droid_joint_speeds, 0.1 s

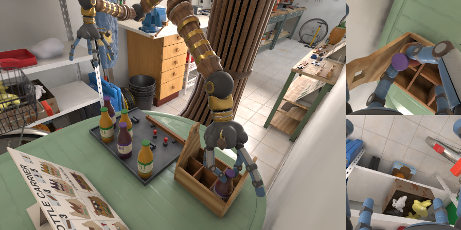R joints 57 46 -73 97 47 -102 39, 695 -332 942, 8 5 -100, 98 -21 7, 195, tips 0 -110 179, 109 0 179, 0 109 179, -109 0 179. L joints -18 83 123 95 -75 -28 84, 629 617 888, 10 50 -86, 98 -18 0, 22, tips 0 21 178, 115 0 177, 0 -20 177, -116 0 177. Torso joints 454. Base. Camera 1031 762 1384, -54 -59 -60, -78 62 10

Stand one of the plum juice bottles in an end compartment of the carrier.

[0.00, 0.00, 0.00, 0.00, 0.00, 0.00, 0.00, 0.00, 0.000, 0.000, 0.000, 0.000, 0.000, 0.000, 0.000, 0.000, 0.000, 0.000, 0.000, 0.000, 0.00, -0.01, 0.00, 0.01, 0.03, 0.00, -0.03, 0.96, 0.000, 0.000, 0.000, 0.000, 0.000, 0.000, 0.000, 0.000, 0.000, 0.000, 0.000, 0.000, 0.000, 0.000, 0.000, 0.00]
